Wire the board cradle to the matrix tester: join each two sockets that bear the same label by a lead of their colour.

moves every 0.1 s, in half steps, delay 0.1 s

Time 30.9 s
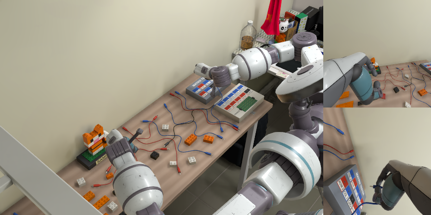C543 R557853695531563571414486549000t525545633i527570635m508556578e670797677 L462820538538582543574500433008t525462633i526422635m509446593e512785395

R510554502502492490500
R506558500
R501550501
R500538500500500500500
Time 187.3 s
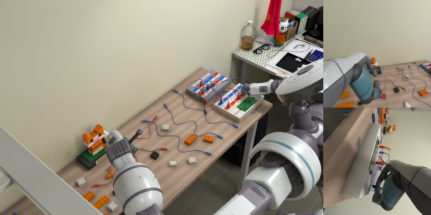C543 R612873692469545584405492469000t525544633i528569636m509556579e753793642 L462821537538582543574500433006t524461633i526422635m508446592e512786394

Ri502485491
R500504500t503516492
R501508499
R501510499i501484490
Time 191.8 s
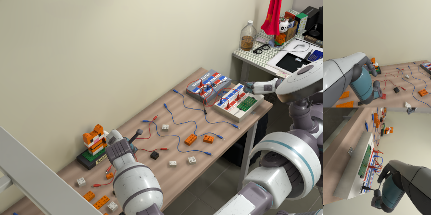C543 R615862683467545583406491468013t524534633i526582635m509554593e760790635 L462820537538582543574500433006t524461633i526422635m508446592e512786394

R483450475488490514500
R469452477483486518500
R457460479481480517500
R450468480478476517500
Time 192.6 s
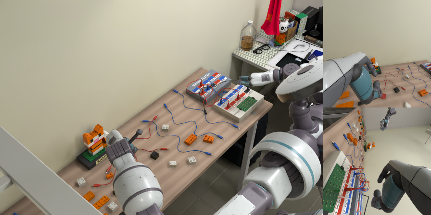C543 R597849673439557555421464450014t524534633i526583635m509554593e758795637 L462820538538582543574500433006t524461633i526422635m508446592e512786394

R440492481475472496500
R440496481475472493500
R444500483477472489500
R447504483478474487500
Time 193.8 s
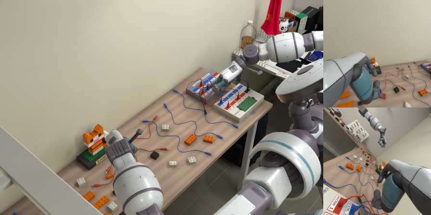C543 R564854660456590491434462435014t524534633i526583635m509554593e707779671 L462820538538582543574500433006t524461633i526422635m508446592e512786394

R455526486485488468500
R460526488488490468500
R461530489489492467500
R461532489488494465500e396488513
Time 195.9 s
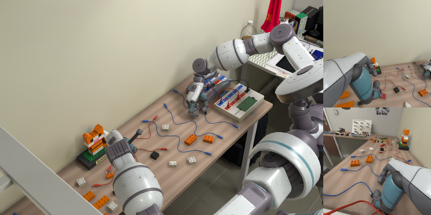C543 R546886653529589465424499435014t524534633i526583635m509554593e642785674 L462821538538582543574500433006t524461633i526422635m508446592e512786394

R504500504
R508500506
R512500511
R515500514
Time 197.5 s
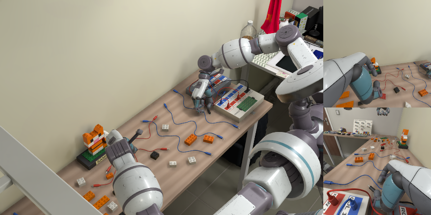C543 R554886660529589465424500435014t524534633i526583635m509554593e650787676 L462821538538582543574500433006t524461633i526422635m508446592e512786394

hold
hold
hold
hold
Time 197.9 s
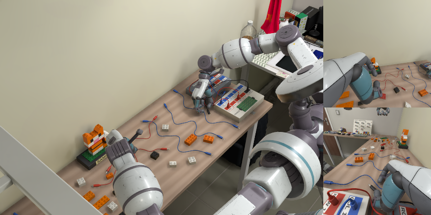C543 R554886660529589465424500435014t524534633i526583635m509554593e650787676 L462821538538582543574500433006t524461633i526422635m508446592e512786394

hold
hold
hold
hold
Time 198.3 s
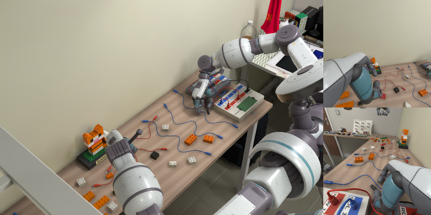C543 R554886660529589465424500435014t524534633i526583635m509554593e650787676 L462821538538582543574500433006t524461633i526422635m508446592e512786394

hold
hold
hold
Rt500499500
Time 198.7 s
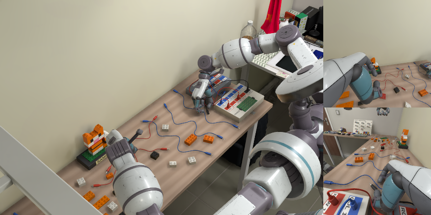C543 R554886660529589465424500435014t524534633i526583635m509554593e650787676 L462821538538582543574500433006t524461633i526422635m508446592e512786394

R504498499500496500500
R506496497500490500500
R509494495500482500500
R512496495500478500500
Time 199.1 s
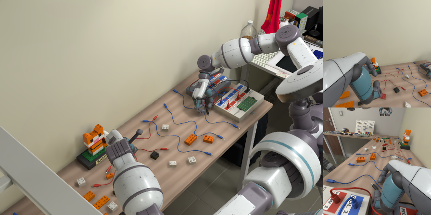C543 R555885659532589467429499430014t524534633i526583635m509554593e649787676 L462820538538582543574500433006t524461633i526422635m508446592e512786394

R510500496500482500500
R506506497500488500500
R503512497t501500500
R501516499
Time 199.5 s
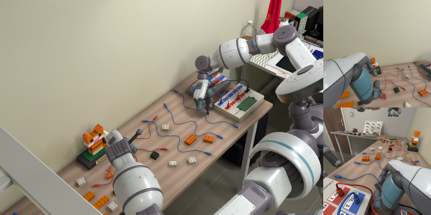C543 R557886659534589471436499423014t524534633i526583635m509554593e646788675 L462821538538582543574500433006t524461633i526422635m508446592e512786394

R500512500
R500508500
hold
hold
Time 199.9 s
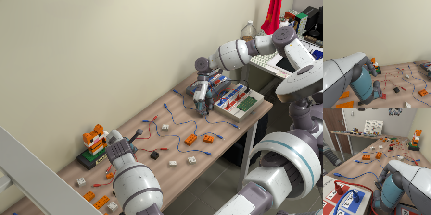C543 R557888659535589471436499423014t525534633i526583635m509554593e646789675 L462821538538582543574500433006t524461633i526422635m508446592e512786394

hold
R501502501t500501500
R500504500
R500504500
R500504500t499500500
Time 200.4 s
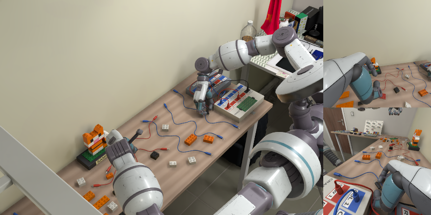C543 R557888659534589471436499423014t525534633i526582635m509554593e646789675 L462820537538582543574500433006t524461633i526422635m508446592e512786394

hold
hold
R500504503501504499500t500503500i500497501
R498504504501506499500t500504500i500496500
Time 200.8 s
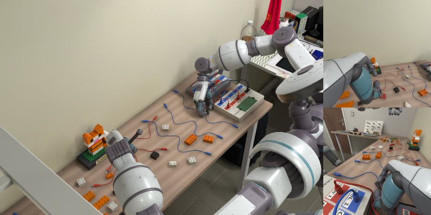C543 R556888659534589470435500424013t524535633i526582635m509554593e646789675 L462821537538582543574500433006t524461633i526422635m508446592e512786394

Ri500495500
R501506504500502500500t500503500i500495500
Ri500495500
R501504501i500500501
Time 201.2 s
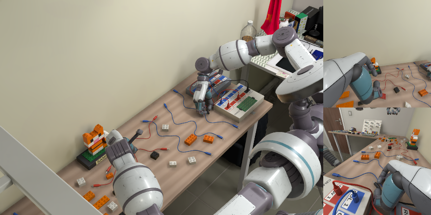C543 R556889659534589470434500425006t524539633i526577635m509554593e646789675 L462821537538582543574500433006t524461633i526422635m508446592e512786394

Rt500502500i500501500
Rt500503500i500502500
Rt500504500
Rt500504500
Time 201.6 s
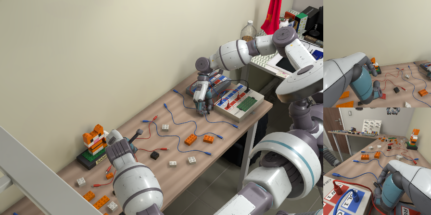C543 R556889659534589470434500425003t524542633i527577635m509554593e647789675 L462820538538582543574500433006t524461633i526422635m508446592e512786394

Rt500504500
hold
Rt500503500
Rt500503500
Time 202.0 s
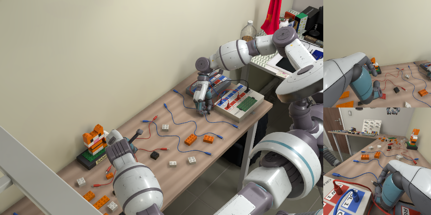C543 R556889659534589470434500425000t524546633i527577634m509554593e647789675 L462820538538582543574500433006t524461633i526422635m508446592e512786394

Rt500503500
Rt500503500
Rt500499499
Rt500501499i500497500m500500498
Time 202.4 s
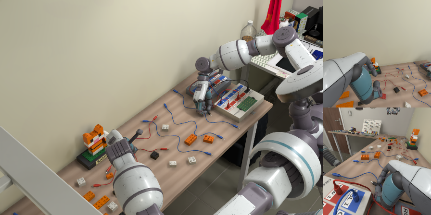C543 R556889659534589470434500425000t525548633i527577634m509554593e647789675 L462820538538582543574500433006t524461633i526422635m508446592e512786394

Rt500503498i500495499m500499496
Rt500504498
Ri501496499m500500496
Rm500500496
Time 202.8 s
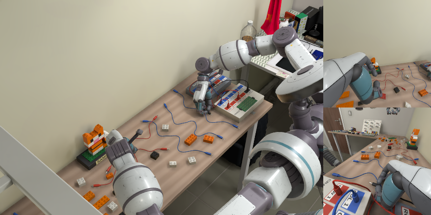C543 R556889659534589470434500425000t524549632i527575634m509553589e646789675 L462821537538582543574500433006t524461633i526422635m508446592e512786394

Rt501504498i501495498m500500496
R501498501t501506497i501494497m500500496
R501494501t501507497i501493497m500500496
R500486500t501505498i501494498m500500496
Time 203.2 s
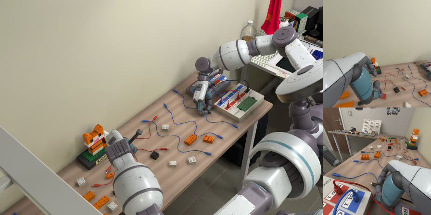C543 R556888660534589470434500425000t524549632i527575634m509554583e647789675 L462821538538582543574500433006t524461633i526422635m508446592e512786394

R499478499t501503499i500497499m500500497
R500470500t501502499m500501498
R500466500m500502498
R500468500
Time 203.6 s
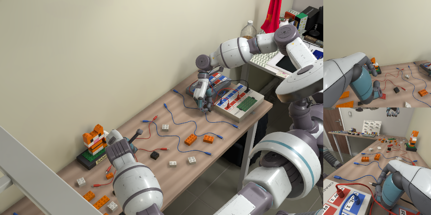C543 R556882659534589470434500425000t524549632i527575635m509555580e648786676 L462820538538582543574500433006t524461633i526422635m508446592e512786394

R500474500
R500486500
hold
R500500500
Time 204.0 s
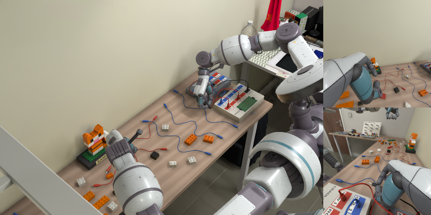C543 R556879659534589470434500425000t524549632i527575635m509556579e649784676 L462821538538582543574500433006t524461633i526422635m508446592e512786394

hold
hold
R499494501500498503500
R497484503501496507500
R493468507503494516500
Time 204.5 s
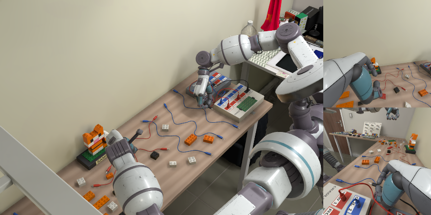C543 R556878660532590471435498424000t524549632i527575635m509556579e650783676 L462821538538582543574500433006t524461633i526422635m508446592e512786394

R490456509504490523500
R487446512504488526500e528478502
R486440515504486529500e528478502
R483438518504486531500
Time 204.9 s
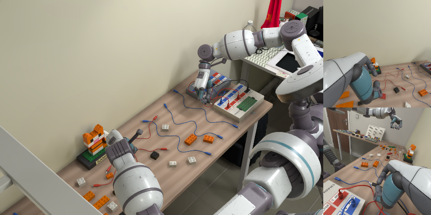C543 R553867662517596476443490419000t524549632i527575635m509556579e655780676 L462821538538582543574500433006t524461633i526422635m508446592e512786394

R485440522505486533500
R486442526507486532500
R486446529505484530500
R487450533504484531500
